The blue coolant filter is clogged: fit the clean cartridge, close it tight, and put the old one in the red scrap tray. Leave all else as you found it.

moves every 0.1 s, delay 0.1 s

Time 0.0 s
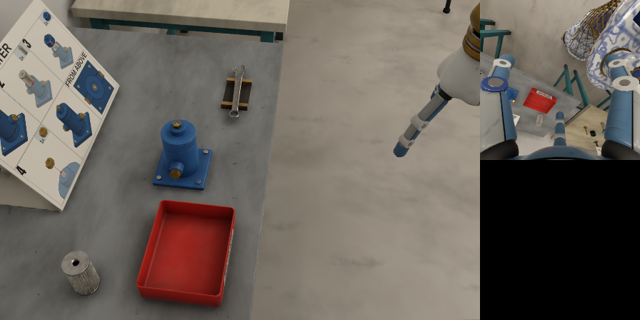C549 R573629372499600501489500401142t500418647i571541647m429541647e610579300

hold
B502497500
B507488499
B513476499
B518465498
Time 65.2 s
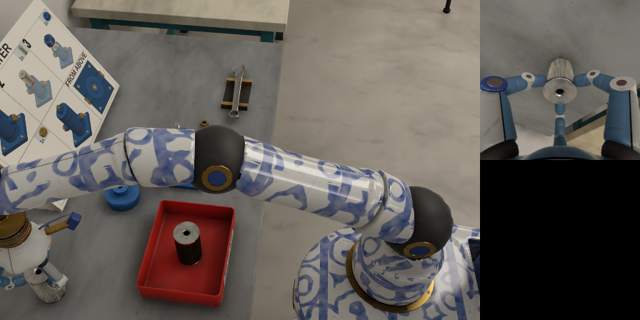C549 R406699349496600500499500400045t500469636i527515634m473515634e489626356

Rt500518493i476487484m524486484
Rt500519492m522488486
Ri477489486
Rt500519491
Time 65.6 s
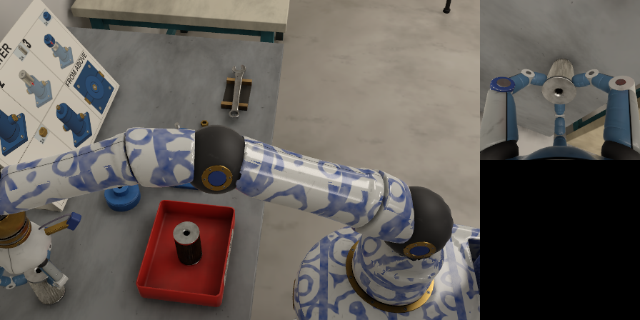C549 R406699349496600500499500400043t500469638i526513633m475514633e489626356

Rm521488487
hold
R500498500
R500493500
R501487500
R501481500
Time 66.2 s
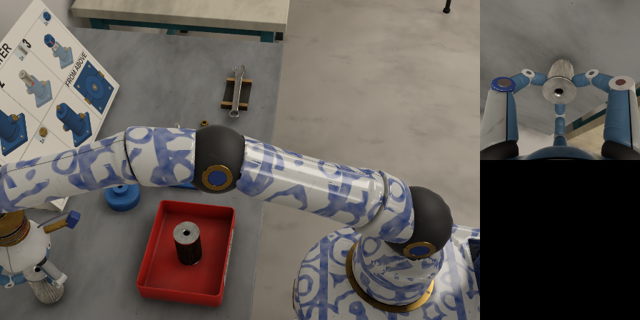C549 R406697349496600500499500400043t500470638i526513633m475514633e489626356

R501480500
R501483500t500519490i476490486m520487488
R501489500
hold
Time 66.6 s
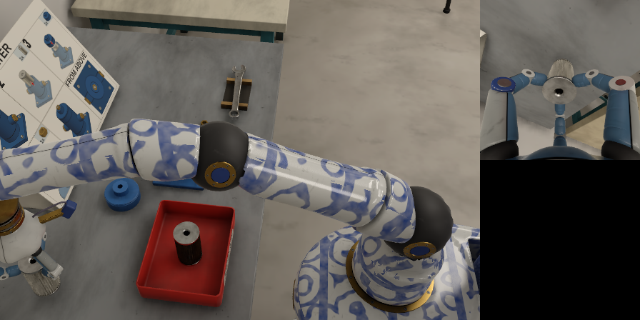C549 R406689349496600500499500400043t500470638i526514633m475514633e490624355

hold
hold
hold
R501495501
R503489503t500520490i477489487m521487488
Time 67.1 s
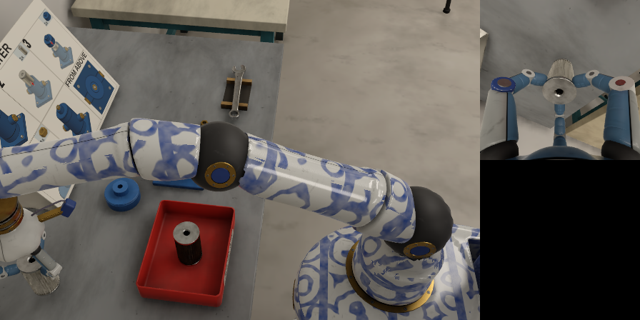C549 R406689349496600500499500400043t500470638i526514633m475514633e490624355

R505479506500500501500
R507469509
R510458512500500502500
R513453517
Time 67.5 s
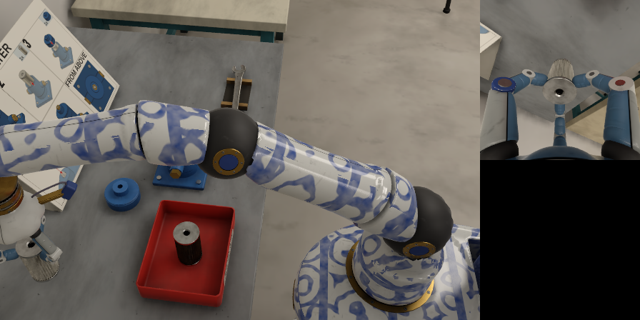C549 R408678352495600500499500400043t500471638i525515634m474514633e492619357

R519457526500500501500
R525467534
R531480543499500499500
R535490548499500497500
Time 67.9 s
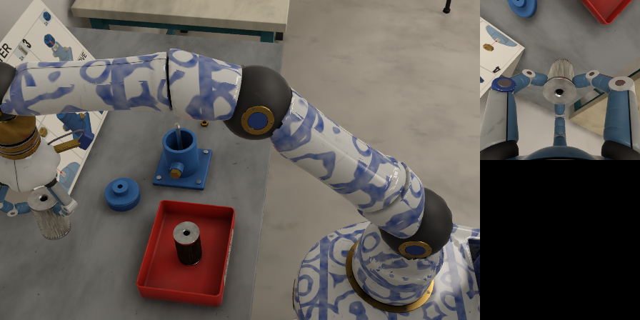C549 R417661364492600500499500400043t500471638i525515634m474514633e502606363

R537495550500500497500t500520488i477489487m521487488
R537495550500500497500
R537495550500500497500
R537496550500501497500
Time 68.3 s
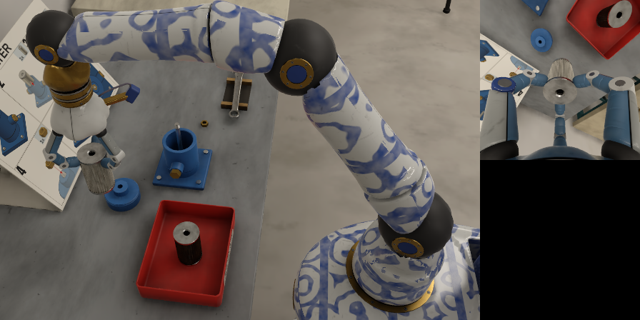C549 R434658387495600500500500400042t500471637i525515634m474515634e515595372

R537495550500501497500
R536495549500500497500
R535497547
R532500544500500498500
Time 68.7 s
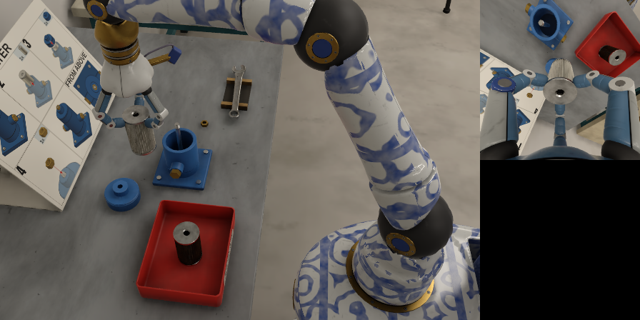C549 R450657409498600499499499400042t500471637i525515634m474515634e526590379

R527502536
R521503528
R515502519
R509501512i478488488
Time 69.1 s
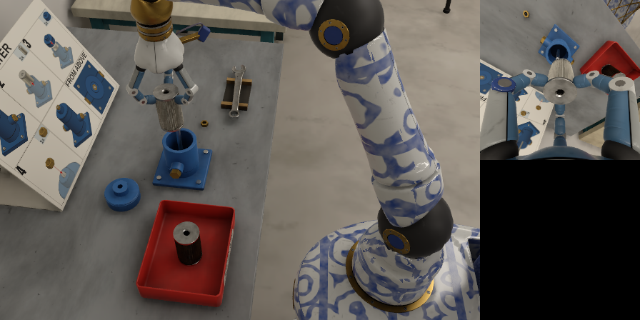C549 R461658424499600499499499400042t500471637i525515634m474515634e531589383

hold
R501500501
R500500500
hold
hold
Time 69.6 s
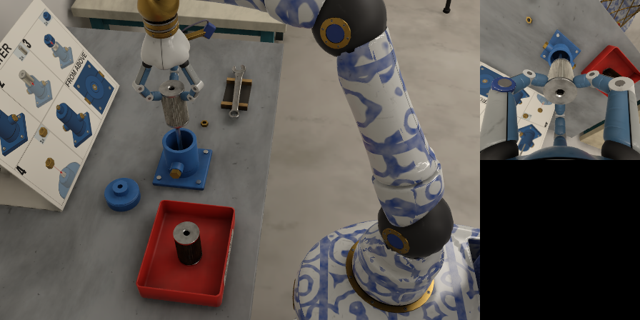C549 R462658426500600500499500400042t500471637i525515634m474515634e532589384

R500502500501500501500
R500504500503500501500t500520488m521487489
R500505500502500501500
R500507500501500501500
